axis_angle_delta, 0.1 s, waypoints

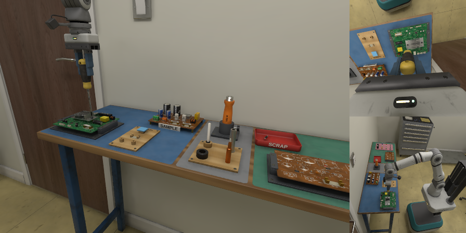R 596 30 205, 1 0 -100, 19 98 0, 31. Base. Camera 11 -457 294, 91 26 -33, 28 -96 2

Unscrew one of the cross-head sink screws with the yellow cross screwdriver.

position: 0.0 0.0 0.1; rotation: 0.00 0.00 -1.00 56.0; gripper: 2.2
base: 0.0 0.0 0.0
